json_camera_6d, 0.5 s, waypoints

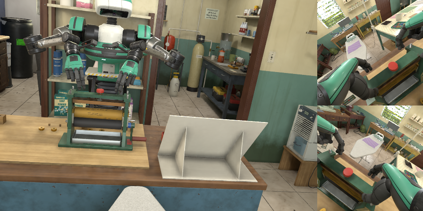R -346 -93 1217, 8 94 33, 26 30 -92, 56, tips 15 11 124, 24 82 125, 6 82 125, -10 40 66, -22 39 60. L -178 -80 1242, -33 91 27, 2 -28 96, 56, tips 15 -12 124, 23 -82 125, 7 -82 125, -10 -41 66, -21 -39 60. Base. Camera 630, 12 -94 -31
{"right": {"position": [-0.346, -0.093, 1.217], "rotation": [0.962, -0.159, 0.220, 0.259, 0.297, -0.919], "gripper": 0.056, "thumb": [0.015, 0.011, 0.124], "index": [0.024, 0.082, 0.125], "middle": [0.006, 0.082, 0.125], "ring": [-0.010, 0.040, 0.066], "little": [-0.022, 0.039, 0.060]}, "left": {"position": [-0.178, -0.080, 1.242], "rotation": [-0.946, -0.317, -0.074, 0.017, -0.277, 0.961], "gripper": 0.056, "thumb": [0.015, -0.012, 0.124], "index": [0.023, -0.082, 0.125], "middle": [0.007, -0.082, 0.125], "ring": [-0.010, -0.041, 0.066], "little": [-0.021, -0.039, 0.060]}, "base": [0.000, 0.000, 0.000]}

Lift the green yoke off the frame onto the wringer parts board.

{"right": {"position": [-0.351, -0.065, 1.225], "rotation": [0.962, -0.159, 0.221, 0.260, 0.297, -0.919], "gripper": 0.044, "thumb": [0.015, 0.018, 0.124], "index": [0.024, 0.079, 0.125], "middle": [0.006, 0.080, 0.125], "ring": [-0.010, 0.040, 0.065], "little": [-0.021, 0.039, 0.060]}, "left": {"position": [-0.182, -0.052, 1.251], "rotation": [-0.945, -0.317, -0.074, 0.017, -0.277, 0.961], "gripper": 0.046, "thumb": [0.015, -0.017, 0.125], "index": [0.023, -0.079, 0.125], "middle": [0.007, -0.080, 0.125], "ring": [-0.010, -0.041, 0.065], "little": [-0.021, -0.039, 0.060]}, "base": [0.000, 0.000, 0.000]}
